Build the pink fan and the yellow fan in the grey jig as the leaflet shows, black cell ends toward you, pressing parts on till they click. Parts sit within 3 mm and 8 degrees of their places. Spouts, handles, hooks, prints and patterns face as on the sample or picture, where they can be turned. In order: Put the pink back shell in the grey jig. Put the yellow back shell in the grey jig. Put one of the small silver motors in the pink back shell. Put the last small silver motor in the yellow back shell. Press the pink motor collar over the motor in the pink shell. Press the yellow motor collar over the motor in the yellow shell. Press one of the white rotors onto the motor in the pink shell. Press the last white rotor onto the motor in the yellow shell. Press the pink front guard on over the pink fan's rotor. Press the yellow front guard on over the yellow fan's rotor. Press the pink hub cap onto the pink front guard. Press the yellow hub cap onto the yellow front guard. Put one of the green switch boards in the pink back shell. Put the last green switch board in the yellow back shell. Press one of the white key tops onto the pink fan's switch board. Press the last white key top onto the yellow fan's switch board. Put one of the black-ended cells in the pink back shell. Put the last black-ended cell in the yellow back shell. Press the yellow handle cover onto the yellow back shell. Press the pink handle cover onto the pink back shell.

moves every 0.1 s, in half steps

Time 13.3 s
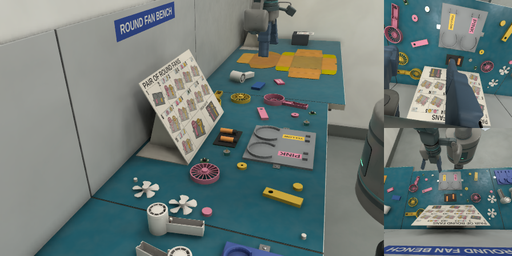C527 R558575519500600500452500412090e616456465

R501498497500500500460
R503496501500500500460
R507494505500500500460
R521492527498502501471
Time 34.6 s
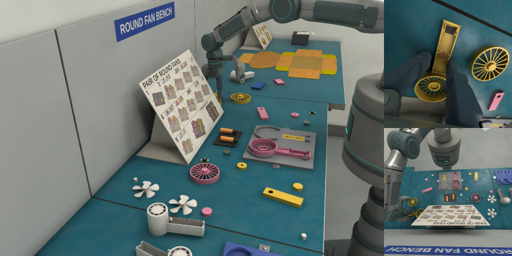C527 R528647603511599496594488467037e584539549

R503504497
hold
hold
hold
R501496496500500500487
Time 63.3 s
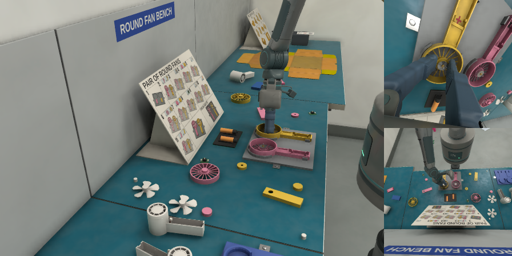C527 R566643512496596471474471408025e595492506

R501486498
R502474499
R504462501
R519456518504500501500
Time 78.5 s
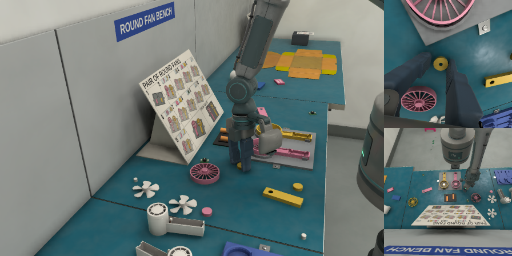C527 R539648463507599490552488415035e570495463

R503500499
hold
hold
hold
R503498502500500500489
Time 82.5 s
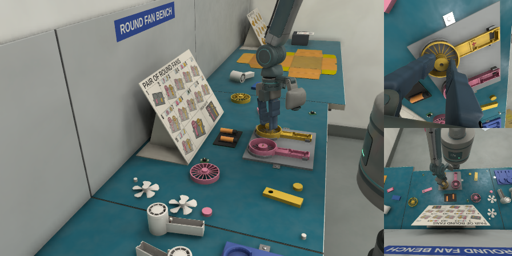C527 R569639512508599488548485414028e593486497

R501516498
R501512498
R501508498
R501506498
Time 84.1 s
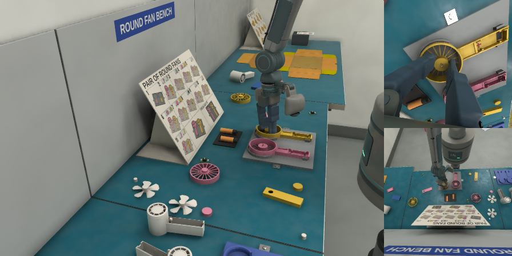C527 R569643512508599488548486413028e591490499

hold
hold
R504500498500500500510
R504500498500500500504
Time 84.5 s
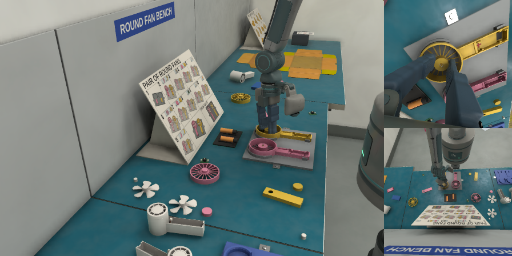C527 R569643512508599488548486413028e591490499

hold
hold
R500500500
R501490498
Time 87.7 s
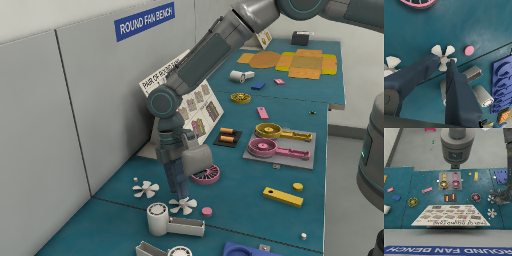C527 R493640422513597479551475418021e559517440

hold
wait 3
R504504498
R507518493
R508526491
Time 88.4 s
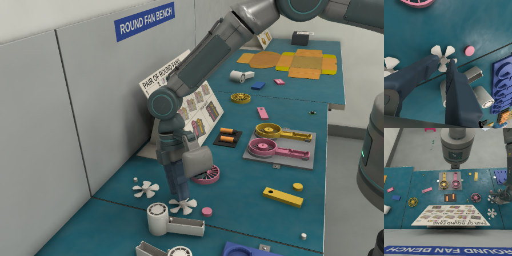C527 R493642421513597479551475418021e559518440

R506522494
R503514499
R503508502
R503504502
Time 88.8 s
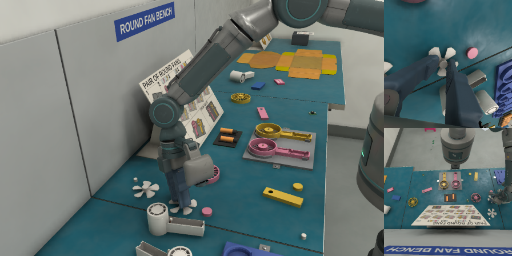C527 R493646420513597479551475418021e558521439

R503498499
R503498499500500500496
hold
hold
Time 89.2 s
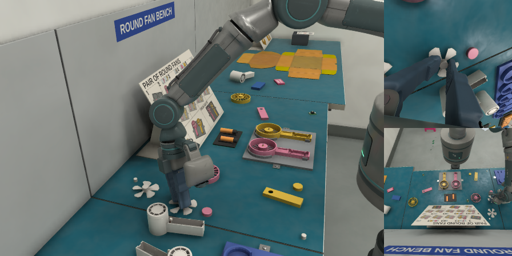C527 R493647420513597479551475418017e558522439

hold
R502498501500500500491
R502498501500500500491
R503498499499500502492
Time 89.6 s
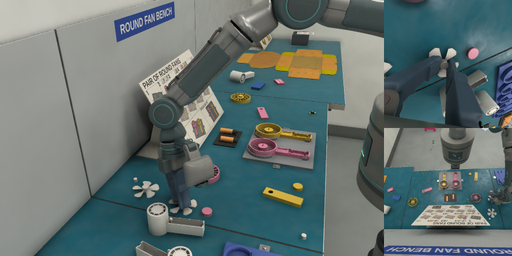C527 R493647420514597479551475418016e558522439

hold
hold
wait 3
R503494502
R503490502
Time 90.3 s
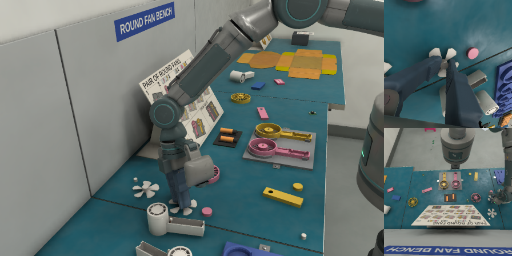C527 R493646420513597479551475418016e558521440

R507476504500502500500
R514458511
R531448529500502500500
R551450550500504500500
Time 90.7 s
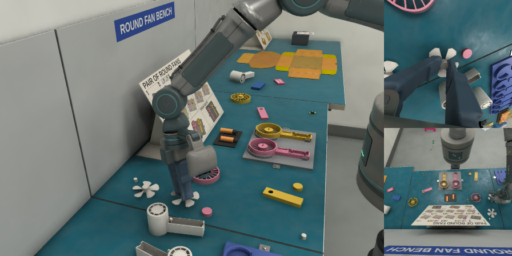C527 R496640423512597479550475417016e560513441

R568460565499508497500
R573468572499508497500
R574476572499506497500
R575482571499506497500
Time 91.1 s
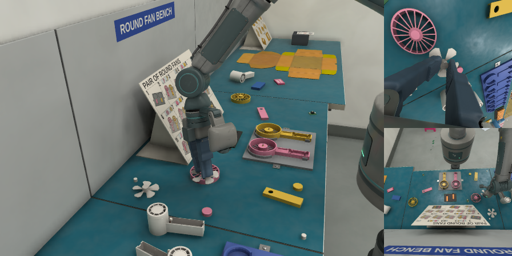C527 R510633437512597477546474415016e567499450

R576486573499506497500
R576490574501508498500
R574492574501508498500
R576494573498506499500
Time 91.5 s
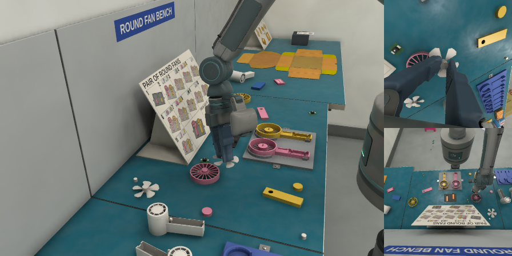C527 R525631453511596476541474413016e573490460

R576496573498506499500
R576498575501506498500
R575500573501508498500
R575502574499508497500
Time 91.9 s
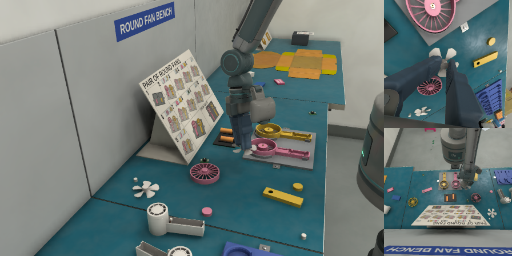C527 R541631468510596474536472411016e579485471

R574506572499506497500
R570510568501504498500
R558512555501504498500
R538510536
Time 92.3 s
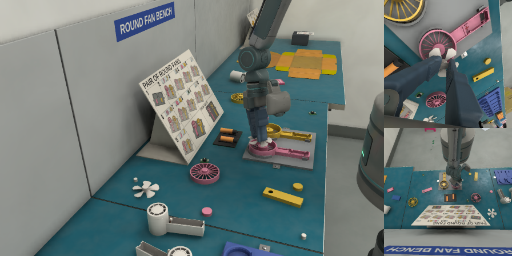C527 R555633482510596473532471410016e585484482

R519506518
R509502505
hold
hold
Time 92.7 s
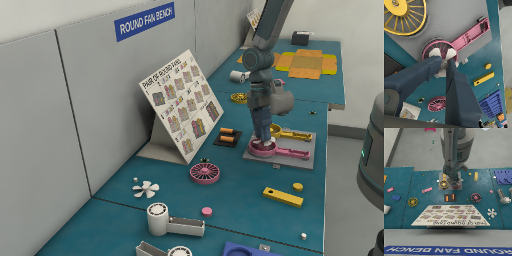C527 R557634485510596473532471410016e585485484

hold
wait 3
R500508500
R501516503503502499500
R502514501
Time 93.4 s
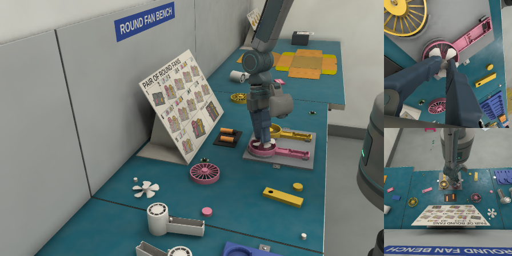C527 R557637485511596474531472409016e584486484

R502506501
R500504500
R500506500
R501506498
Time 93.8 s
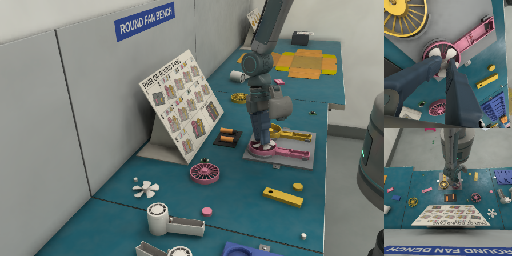C527 R557638485511596474531472409016e583488485

R503508499
R503512499
R501516498
R501512498
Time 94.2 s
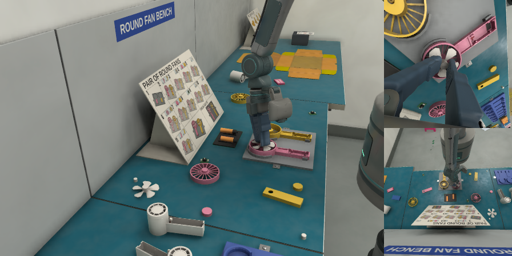C527 R557639485511596474531472409016e583489485

R501514498
R501520498
R501524498
hold
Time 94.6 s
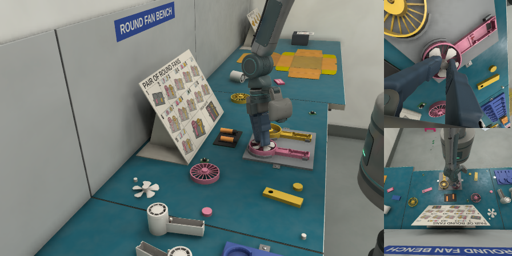C527 R557639485511596474531472409015e582489485

hold
R501512498
R501502498
R501500498
hold
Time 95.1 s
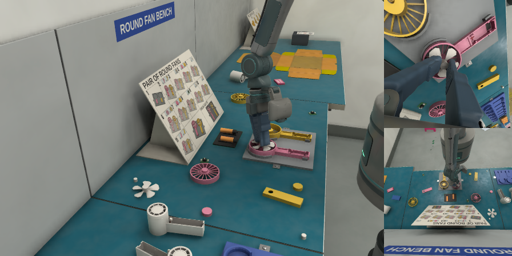C527 R557639485511596474531472409016e583489485

hold
R503500499
R503496499
hold
hold
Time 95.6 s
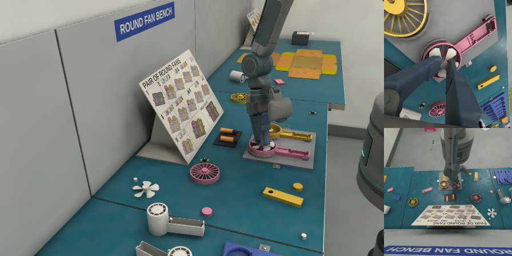C527 R557639485511596474531472409016e583488485

R503496499500500500510
R502496501500500500503
R502494501
R500490500
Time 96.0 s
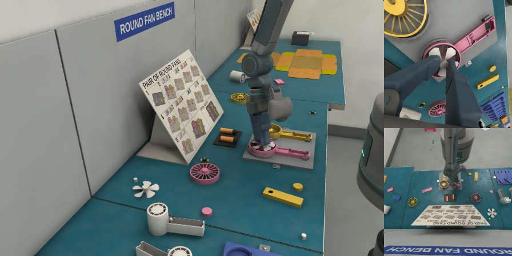C527 R557639485511596474531472409019e583488485

R497476497
R488454492499504502500
R466444482499512502500
R439446468500522500500
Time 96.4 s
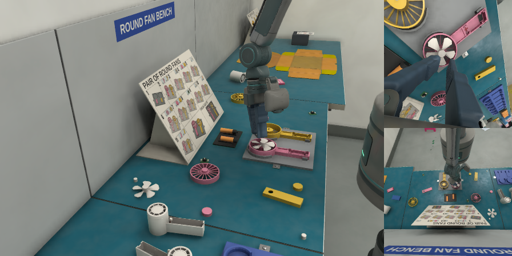C527 R552630482509596473526472408019e586483482

R415458457500528500504
R404468450500532500500
R402476449500534502500
R402482450502534502500
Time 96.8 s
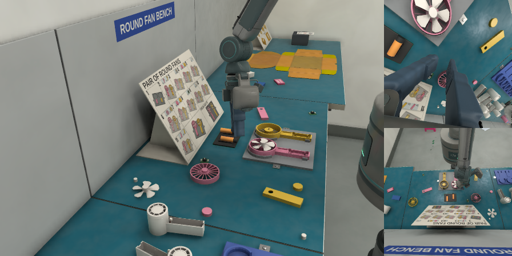C527 R534624474504596473507473404023e583482473

R400488448500534502500
R399492448500534502500
R400496450500536502500
R400498450500536502500
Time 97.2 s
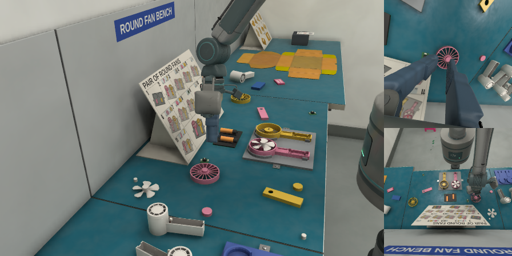C527 R511623462496597474479474406023e576487465

R400502451500534502500
R402506452501534504500
R402512453501534504500
R401516452501534502500
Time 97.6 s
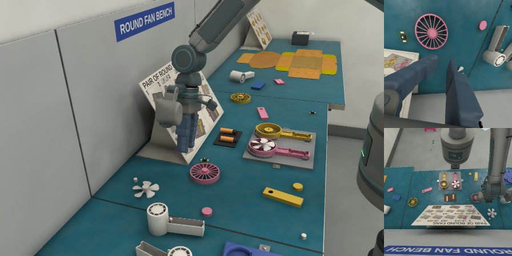C527 R490625451490597477457475413023e569497458

R402522452501534502500
R404528455502534504500
R412540460500530504500
R424552465499526503500
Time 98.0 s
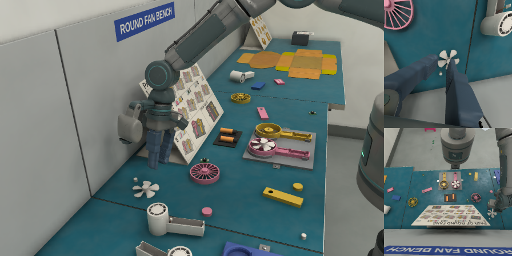C527 R470632441485597481438476425023e560513451

R448554475500518503500
R474542488500510503500
R493522498
R500508503
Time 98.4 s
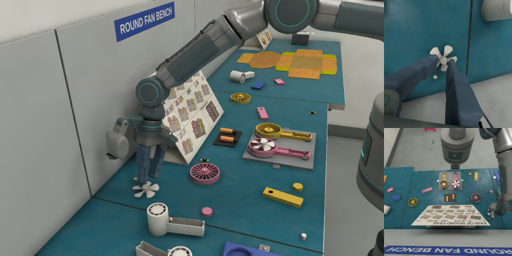C527 R464640439483597482434475429023e557526449

hold
hold
R504498502
hold
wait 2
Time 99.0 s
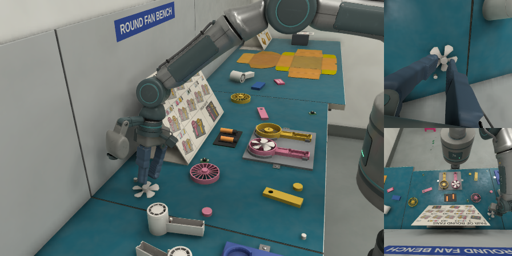C527 R464640439483597482434475429023e557526449

R501504499
R497516494
R496526493
R499522496
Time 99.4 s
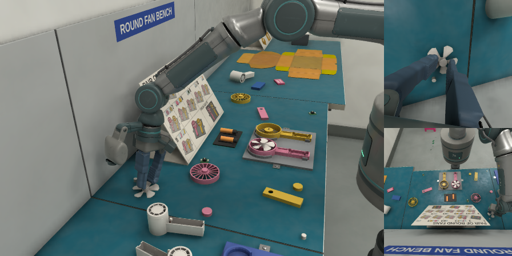C527 R463644438483597482434475429023e556530448

R501514499
R503506500
R503502500
hold
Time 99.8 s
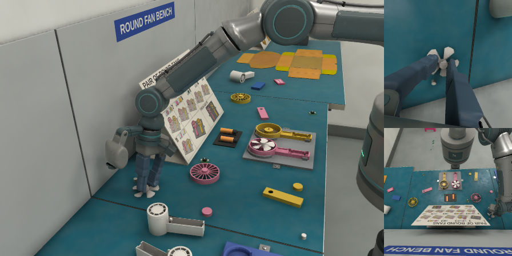C527 R463646438483597482434475429023e556532448

R503498500500500500494
R503500500
hold
hold
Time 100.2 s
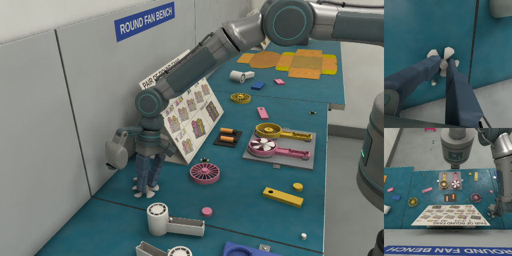C527 R463647438483597482434475429017e555533448

R504498502500500500492
R504498502500500500492
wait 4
R503496500
R503490500
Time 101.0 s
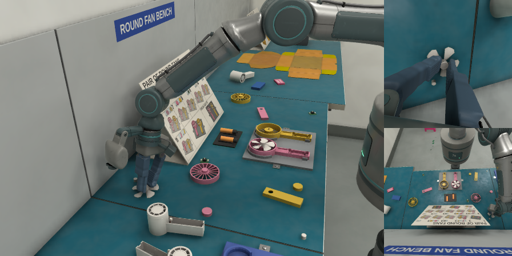C527 R463646438483597482434475429015e555532448

R510470505
R521440511501496501500
R539424527500492500500
R563428543500486500500
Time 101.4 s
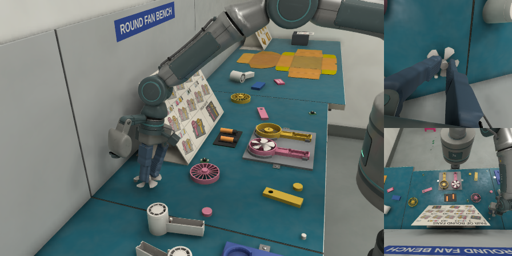C527 R467637440483597482436475427015e558521450

R578442556499482498500
R587452561499478498500
R589464563499478498500
R594472563499478498500
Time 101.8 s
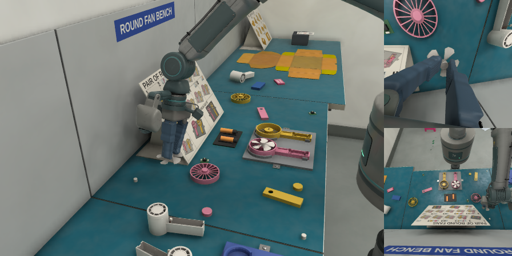C527 R484627452485597479447474419015e566502457

R595476565499476498500
R594480565499476498500
R594484565499476498500
R594488566499478498500
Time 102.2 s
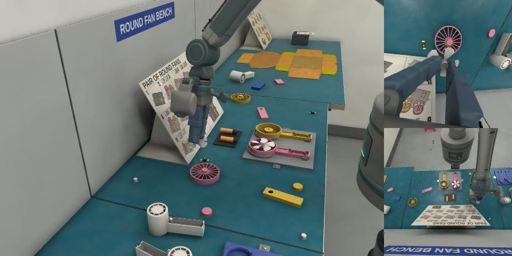C527 R503623466489596476462473412015e574490466

R595492568499478498500
R595494568499476498500
R595496567499476498500
R594498566499476498500
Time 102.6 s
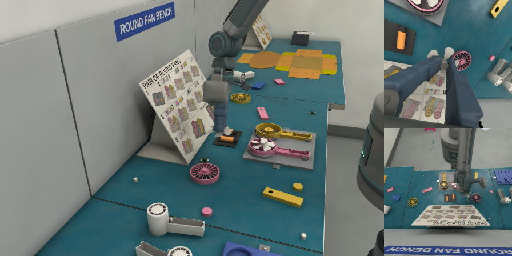C527 R522622480493596473477473407015e582484475

R594502565500476498500
R595504567500476498500
R593506566502478498500
R594510566502478498500
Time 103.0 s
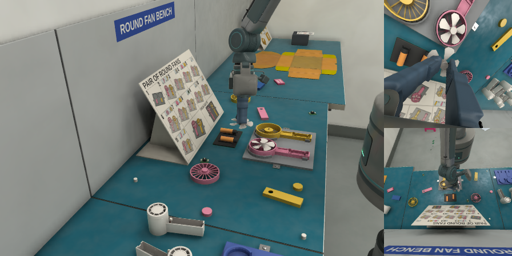C527 R541622494498596472493472404015e589481485

R593516565500476498500
R592522565500476498500
R585530561500478498500
R577540552500482498500
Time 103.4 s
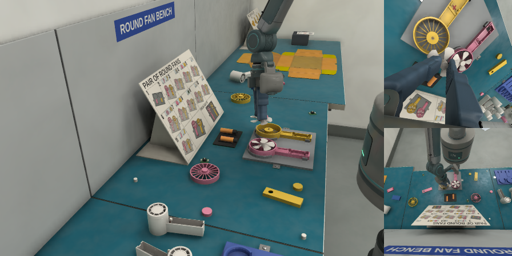C527 R560627507503596471508471405015e596482495

R557540539500486498500
R530530520
R509516505
R502506498
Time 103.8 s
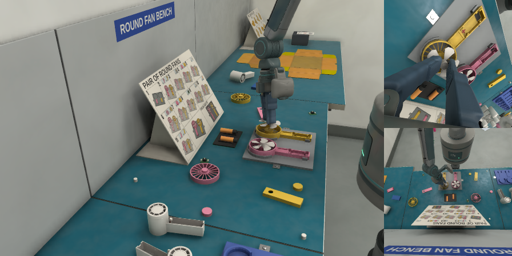C527 R567634512505596471514471405015e596486502

hold
hold
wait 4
R500508500
R500516502
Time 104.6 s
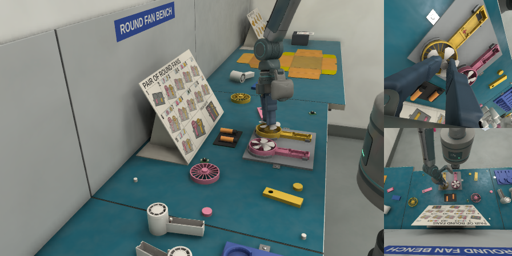C527 R567635513505596472514471405015e596487502

R500514502500502498500
R502506500
R502504498502500500500
R502506498
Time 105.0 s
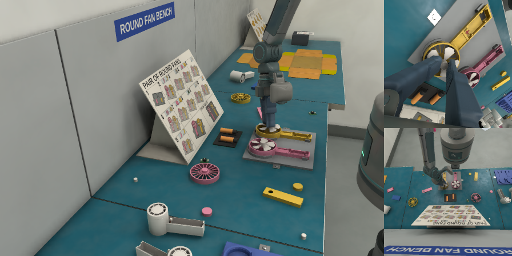C527 R567638513505596472513472405015e595489503

R501506496
R500506498
R500506498
R502508498
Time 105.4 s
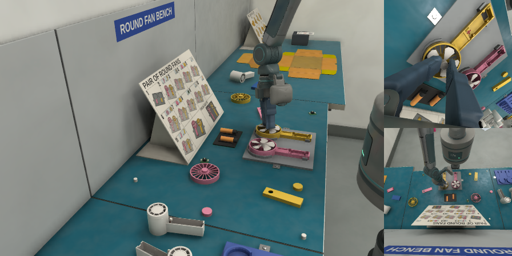C527 R567639513505596472513472405015e594490503

R502510498
R502514498
R501518496500500500504
R500520498
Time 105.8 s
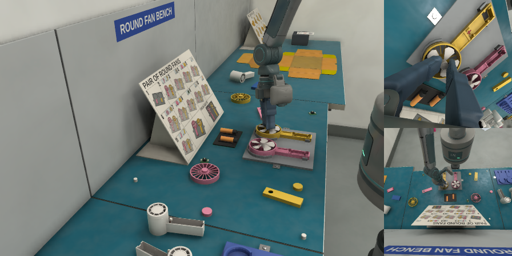C527 R567639513505596472513472405015e594491504

hold
hold
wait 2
R502510498
R502502498
